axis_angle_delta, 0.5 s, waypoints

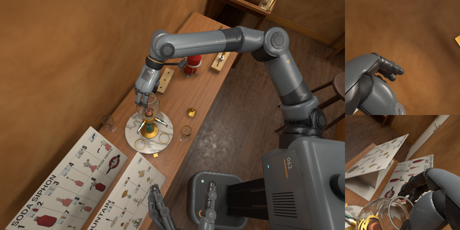R 604 -290 381, 0 0 -100, 43 90 0, 57, tips 17 10 123, 27 84 125, 6 84 125, -13 40 66. L 476 54 617, 20 -98 7, -98 -20 -2, 96, tips 17 13 122, 29 -106 123, 6 -107 125, -18 -107 121. Base. Camera 537 85 1012, -5 -44 -90, -99 -10 10

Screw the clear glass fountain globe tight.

right position: 0.3 0.0 -0.2; rotation: 0.14 0.02 -0.99 5.6; gripper: 3.8; thumb: 0.0 0.7 0.0; index: 0.0 -0.4 0.0; middle: 0.0 -0.3 -0.1; ring: 0.0 0.0 0.0
left position: 0.1 0.0 0.0; rotation: -0.20 0.98 0.01 0.1
